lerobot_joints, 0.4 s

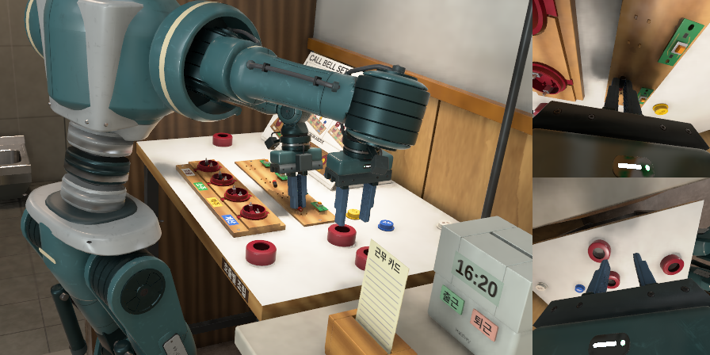R joints 61 94 -78 135 -100 77 -27, 280 -356 117, 0 0 -100, -94 34 0, 42. L joints 66 2 -90 76 75 -71 145, 406 -117 22, -9 -25 -97, 95 -32 0, 9. Torso joints 465. Base. Camera -546 -920 575, 67 64 -37, 71 -70 7
{"right_j1.pos": 61.2, "right_j2.pos": 93.7, "right_j3.pos": -77.6, "right_j4.pos": 135.1, "right_j5.pos": -100.4, "right_j6.pos": 77.1, "right_j7.pos": -27.4, "right_grip.pos": 38, "left_j1.pos": 65.9, "left_j2.pos": 1.6, "left_j3.pos": -89.9, "left_j4.pos": 76.2, "left_j5.pos": 75.4, "left_j6.pos": -71.2, "left_j7.pos": 145.2, "left_grip.pos": 8, "t1.pos": 465.1, "forward.pos": 0.0, "left.pos": 0.0, "turn_left.pos": 0.0}

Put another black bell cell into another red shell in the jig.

{"right_j1.pos": 61.2, "right_j2.pos": 93.7, "right_j3.pos": -77.5, "right_j4.pos": 135.1, "right_j5.pos": -100.4, "right_j6.pos": 77.1, "right_j7.pos": -27.4, "right_grip.pos": 38, "left_j1.pos": 66.7, "left_j2.pos": 2.1, "left_j3.pos": -89.2, "left_j4.pos": 77.5, "left_j5.pos": 75.7, "left_j6.pos": -72.3, "left_j7.pos": 145.9, "left_grip.pos": 0, "t1.pos": 465.0, "forward.pos": 0.0, "left.pos": 0.1, "turn_left.pos": 0.0}
